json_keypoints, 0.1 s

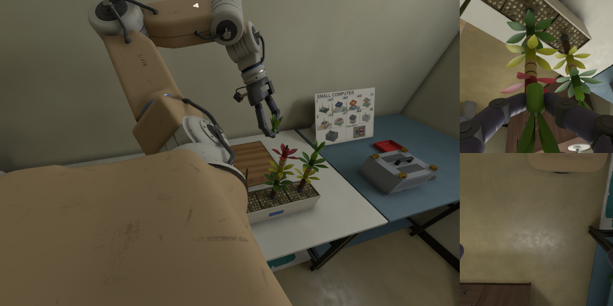R 366 -182 307, 0 0 -100, 0 100 0, 126, tips 0 -74 146, 0 74 147. L 252 447 353, 34 -36 -87, 74 67 1, 8, tips 0 12 145, 0 -13 146. Base. Head 77 40. Camera 37 84 615, 17 74 -65, 97 -23 0
{"right": {"points": [366.0, -181.7, 427.2, 365.8, -254.8, 307.3, 365.9, -108.7, 307.1], "thumb": [0.0, -74.4, 146.1], "index": [0.0, 73.7, 146.7]}, "left": {"points": [211.4, 490.6, 457.4, 262.2, 456.9, 353.1, 241.4, 438.1, 352.8], "thumb": [0.0, 12.0, 145.4], "index": [0.0, -12.7, 146.2]}, "base": [0.0, 0.0, 0.000], "head": [1.342, 0.706]}

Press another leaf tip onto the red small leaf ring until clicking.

{"right": {"points": [366.2, -181.6, 427.1, 366.0, -254.8, 307.2, 366.0, -108.7, 307.0], "index": [0.0, 73.6, 146.8]}, "left": {"points": [229.9, 462.5, 466.8, 277.2, 424.3, 362.9, 262.3, 411.0, 362.9], "thumb": [0.0, -10.3, 133.6], "index": [0.0, 20.2, 127.2]}, "head": [1.340, 0.706]}
